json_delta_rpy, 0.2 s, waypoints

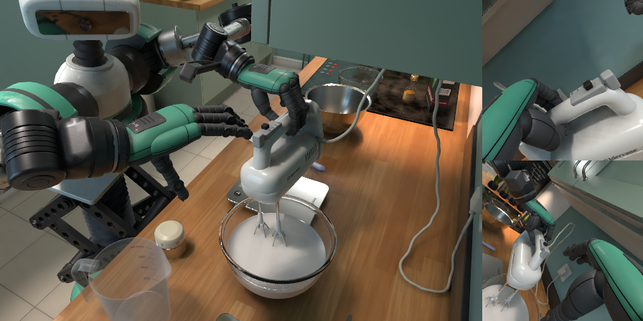R 460 -282 322, 43 40 -81, 42 70 57, 96, tips 15 -13 123, 21 106 124, 4 106 125, -13 107 122, -28 104 102. L 543 -96 276, 49 -14 -86, -83 22 -51, 0, tips 14 -39 121, 22 -53 122, 5 -49 122, -10 -44 56, -22 -42 51. Base. Camera 631 -657 632, -25 76 -61, 95 31 0

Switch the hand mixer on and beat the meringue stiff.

{"right": {"position": {"x": -1.1, "y": 0.2, "z": -0.5}, "thumb": {"thumb_x": 0.9, "thumb_y": -0.8, "thumb_z": 0.1}, "index": {"index_x": 0.4, "index_y": -0.5, "index_z": 0.4}, "middle": {"middle_x": 0.4, "middle_y": -0.4, "middle_z": 0.3}, "little": {"little_x": 0.3, "little_y": -0.1, "little_z": 0.5}}, "left": {"position": {"x": -12.8, "y": -25.2, "z": 0.0}, "rotation": {"roll": -1.4, "pitch": -0.5, "yaw": -1.0}, "thumb": {"thumb_x": 6.7, "thumb_y": -34.7, "thumb_z": -19.9}, "index": {"index_x": -2.4, "index_y": 18.5, "index_z": -9.7}, "middle": {"middle_x": -0.1, "middle_y": 10.5, "middle_z": -6.6}, "ring": {"ring_x": 0.0, "ring_y": 0.5, "ring_z": -0.5}, "little": {"little_x": 0.8, "little_y": 0.8, "little_z": 0.6}}, "base": {"forward": -0.2, "left": -0.1, "turn_left": 0.0}}
